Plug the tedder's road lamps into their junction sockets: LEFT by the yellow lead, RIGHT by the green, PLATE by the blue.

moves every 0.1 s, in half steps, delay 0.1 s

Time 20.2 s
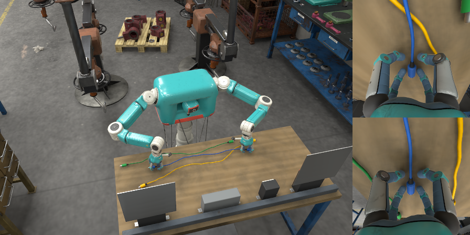C543 R462864520487599498445492417039t500474623i526500623m500526623r474500623e404813550 L618863553513599499438510577038t500526623i526500623m500474623r474500623e648815614

R500500502500500504500t500504500m500495500 L498498502500504496500i496500500m500504500r504500500
R500500502500500508500t500504500i495500500m500495500r506500499 L498498502498500492500t500496500i496500500m500505500r505500500
R500502502498500510500t500504501m500495500r506500500 L498500500498500490500i496500500
R500502500498500510500i496500501m500499500r501500500e512490490 L500500500498500490500t500497500i496500500m500505500r505500500
R498502500498500510500t500504500i496500500m500500499 L498500500498500490500t500497501i496500501m500499500r499500500
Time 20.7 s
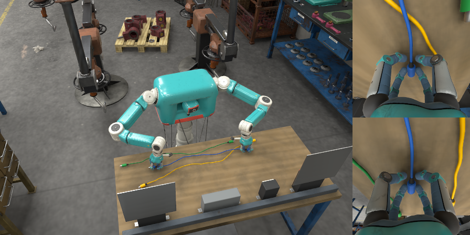C543 R462864520483599498446489417028t500479623i520500623m500521624r480500624e405813549 L618863553518598498440513579028t500520622i520500623m500479623r479500623e648815614

R498504500498500510500t500504500i495500500r500500499e512488490 L498502500498500490500t500497501i496500501
R498504500498500508500t500505500i495500500 L498502500498500492500t500497501i496500501
R498504500500502506500i496500500 L500504500500500494500t500496501i495500500
Rt500503501i496500500 Lt500496501i495500500
R498504502500500502500t500500499i498500499m500497499r504500498 Lt500496501i495500500
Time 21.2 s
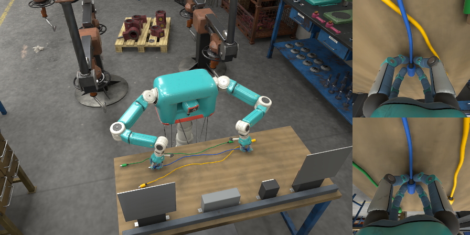C543 R462864520476597497446484417022t500486623i514500623m500522623r479500624e408810547 L617863553526597497441518579023t500515623i514500623m500478623r478500623e647815612

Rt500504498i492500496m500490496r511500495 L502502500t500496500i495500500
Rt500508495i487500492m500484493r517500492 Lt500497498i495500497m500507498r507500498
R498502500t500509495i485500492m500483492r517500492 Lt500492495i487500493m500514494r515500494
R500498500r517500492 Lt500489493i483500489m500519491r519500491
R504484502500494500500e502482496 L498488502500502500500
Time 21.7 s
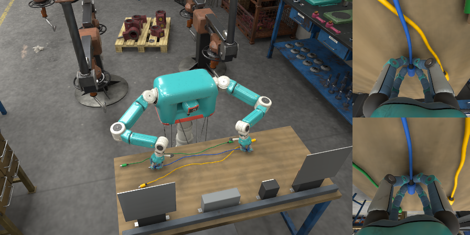C543 R462864520476597497447484417018t500488621i512500622m500519622r482500622e408810547 L618863553526597497441518579017t500510623i510500623m500480623r480500623e647815612

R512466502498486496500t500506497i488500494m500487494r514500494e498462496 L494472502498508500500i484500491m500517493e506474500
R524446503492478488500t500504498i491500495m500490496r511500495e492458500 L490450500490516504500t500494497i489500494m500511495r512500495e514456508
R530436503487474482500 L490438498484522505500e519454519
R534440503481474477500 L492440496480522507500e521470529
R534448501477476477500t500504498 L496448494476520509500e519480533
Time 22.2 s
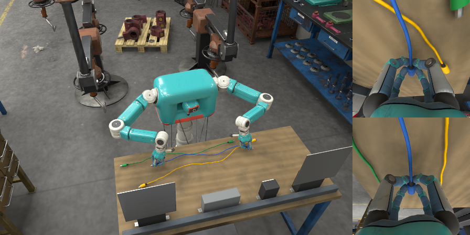C543 R468853520487598486460482410017t500488621i511500622m500519622r482500622e406801547 L616853552522596486451524584015t500510622i509500622m500481623r481500623e650806615

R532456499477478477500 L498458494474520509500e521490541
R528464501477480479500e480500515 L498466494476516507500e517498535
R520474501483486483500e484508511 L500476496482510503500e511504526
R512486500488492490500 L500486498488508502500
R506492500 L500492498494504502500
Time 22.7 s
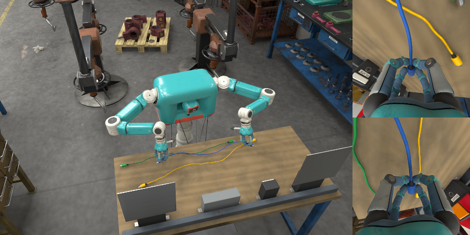C543 R476844519508594468471471409017t500488621i511500621m500519622r482500622e402800550 L615844550514593465461538584015t500510622i509500622m500481622r481500623e654805623

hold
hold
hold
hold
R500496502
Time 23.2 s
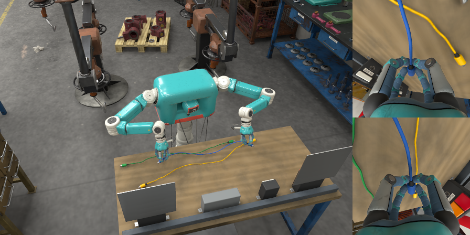C543 R477843519510593466472469409017t500488621i511500621m500519622r482500622e401800550 L615843549512592462463540584015t500510622i509500622m500481622r481500623e655805624

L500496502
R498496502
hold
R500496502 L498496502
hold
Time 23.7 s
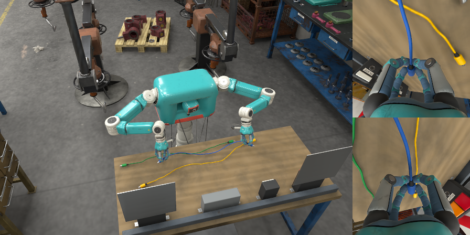C543 R477843519510593466472470409017t500488621i511500621m500519622r482500622e401800550 L615843549512592462463540584015t500510622i509500622m500481622r481500623e655805624

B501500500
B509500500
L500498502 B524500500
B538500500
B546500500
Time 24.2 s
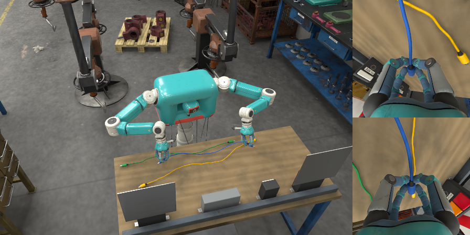C543 R478842515510593465472469409017t500488621i511500621m500519622r482500622e403800545 L616842546513591462463540584015t500510622i509500622m500481622r481500623e656805619

B549500500
B545500500
B534500500
B520500500
hold
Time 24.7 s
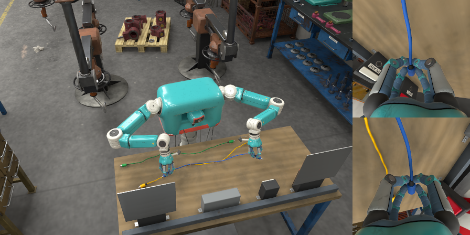C543 R485843490510594466472470409017t500488621i511500621m500519622r482500622e410800522 L624844521512592463463539584015t500510622i509500622m500481622r481500623e663805595

hold
hold
hold
hold
hold
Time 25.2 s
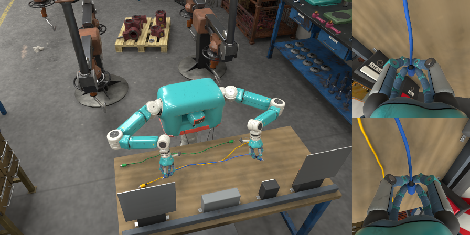C543 R485843489510593466472470409017t500488621i511500621m500519622r482500622e410800521 L624843520512592462463540584015t500510622i509500622m500481622r481500623e663805595

hold
hold
R502498500500498500500 L500498500
R516498500500492502500 L500498496500506498500
R536498499500482502500 L500498490502514494500
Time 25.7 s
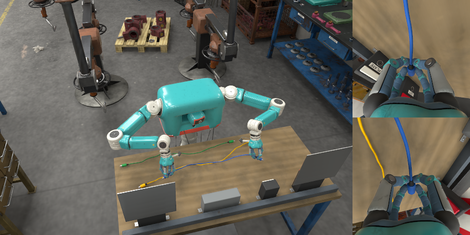C543 R486843490510593466473470409017t500488621i511500621m500519622r482500622e411801521 L624843521512592462463540584015t500510622i509500622m500481622r481500623e663805595

R564500496500468504500 L501500480502524490500
R584502493500458506500 L501500474504530488500
R594502491498454506500 L501502470504534486500
R596504491498452504500 L499502468504536486500
R594506491498452504500 L499504468504536486500
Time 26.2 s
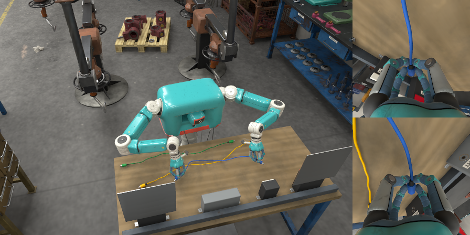C543 R506844488517594470507469405017t500488621i511500621m500519622r482500622e429804511 L624844514512592463490539592015t500510622i509500622m500481622r481500623e661805589

R594506491496452504500 L501504468502534486500
R594506489494452504500 L503506468502534484500
R592508489492452502500 L501508468504536484500
R590512487492454502500 L499510466504536486500
R589514485492454502500 L501514464504534486500
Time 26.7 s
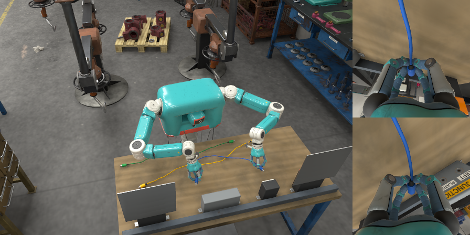C543 R530847485526594476545466417017t500488621i511500621m500519622r482500622e446806507 L625846505512592463523534591015t500510622i509500622m500481622r481500623e658805584

R583520483492454502500 L503518462502532486500
R571524480490458502500t500505498i490500495m500488495r513500495 L503522464502530488500
R547522481492470502500t500504498i492500496m500490496r511500495 L503522472502522492500
R524518485494484500500 L503518482500514494500
R508508492496492500500i491500496r512500495 L500508492
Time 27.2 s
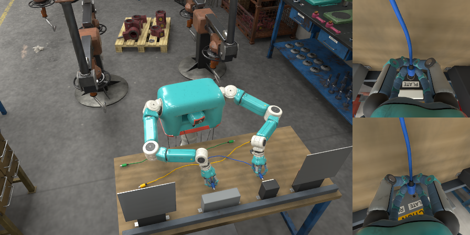C543 R551853479532593480573462443017t500488621i511500621m500519622r482500623e463809507 L626852495512592463551527582015t500510622i509500622m500481622r481500623e654807578

hold
hold
hold
hold
R500498502
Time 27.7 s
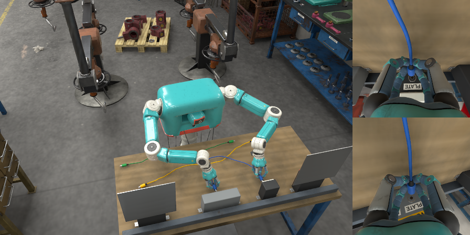C543 R552855478533592480575461446017t500488621i511500622m500519622r482500623e464809507 L626854494512592462554526580015t500510622i509500622m500481622r481500623e653807578

R502498496e502494500 L502498496
R502498484 L506498486
R505496478500500498500 L507498480
R505498478 L507498478498502500500
R505498480 L505498480
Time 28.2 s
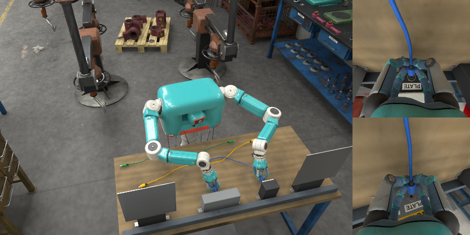C543 R553855474534592480575461446017t500488621i511500622m500519622r482500623e466808507 L627854490512592462554526580015t500510622i509500622m500481622r481500623e652808576

R504498484 L504496484
R502498488 L502498488
R500498490 L502498490
R502498492 L502500492
R502498492 L502500492
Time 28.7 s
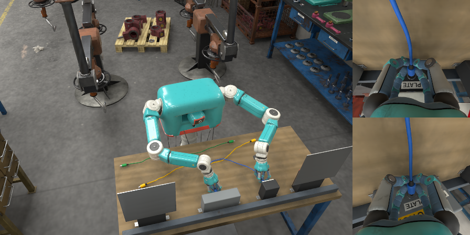C543 R554855470534592480575461446017t500488621i511500622m500519622r482500623e469808507 L628854486512592461554527580015t500510622i509500622m500481622r481500623e650808573

R502498490 L502500490
R502498490 L500498490
R502496492 L500496492
Lt500491496i487500493m500514494r514500494
Rt500506497i489500494m500488495r513500494 L500498494t500490495i485500492m500515493r516500493
